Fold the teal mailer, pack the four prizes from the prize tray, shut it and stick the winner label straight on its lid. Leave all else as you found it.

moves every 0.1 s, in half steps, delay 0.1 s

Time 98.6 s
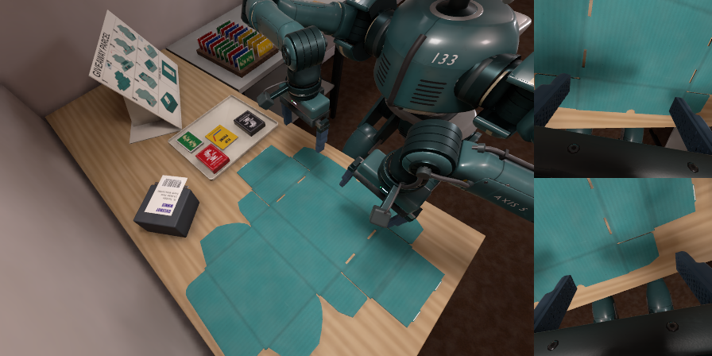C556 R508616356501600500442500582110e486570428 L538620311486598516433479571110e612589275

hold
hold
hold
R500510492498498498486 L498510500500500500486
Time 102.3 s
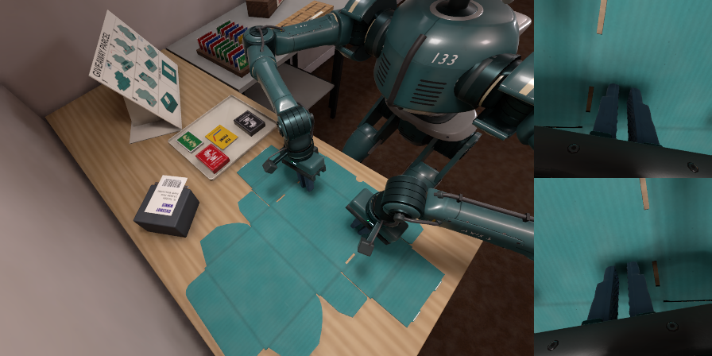C556 R510651340514598485434521572011e483592421 L538650309486598515434479572011e616600274

R498508500
hold
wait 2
R500504500
R500508500 L500504500
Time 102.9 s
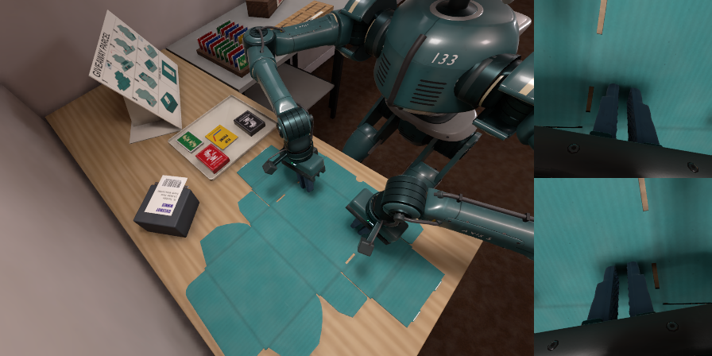C556 R510652340514598485434521572011e483592421 L538650309486598515434479572011e616600274

hold
hold
R516506496500510500500 L500504486500510500500
R530506494500520500500 L502506472500520500500
R538508492500522498500 L502506466500524500500
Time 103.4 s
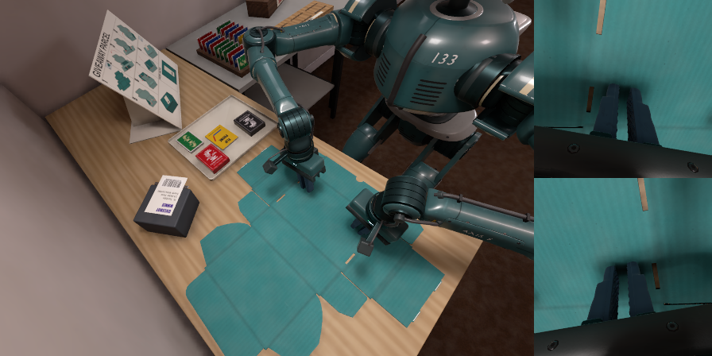C556 R511652340513598484436521574012e483592420 L538650308486598515436479574011e616600274

R538508492500522498500 L502506466500524500500
R536508492500522498500 L500506470500522500500
R532508492500522498500 L500506474500520500500
R522508494500514498500 L500506484500514500500
